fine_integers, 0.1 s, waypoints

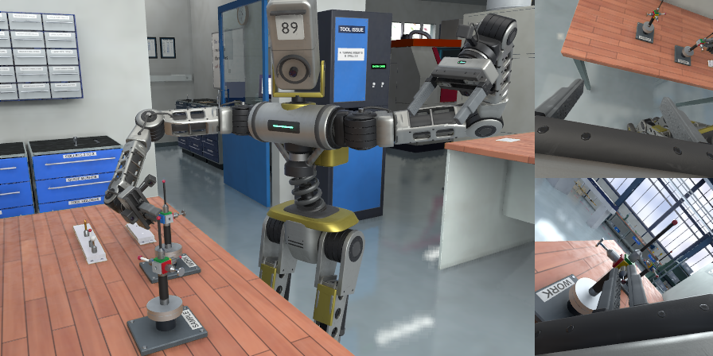R 500 -83 136, 7 100 0, 50 -4 86, 12. L 239 491 400, 61 -29 -74, -37 -93 6, 110. Base. Camera 1138 839 486, -73 -64 -23, -66 75 -1
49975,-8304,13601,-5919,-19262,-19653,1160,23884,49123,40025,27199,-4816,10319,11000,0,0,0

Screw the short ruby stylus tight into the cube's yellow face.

49985,-8269,13614,-5904,-19319,-19645,3260,23931,49147,39993,27200,-4818,10312,11000,-1,1,3
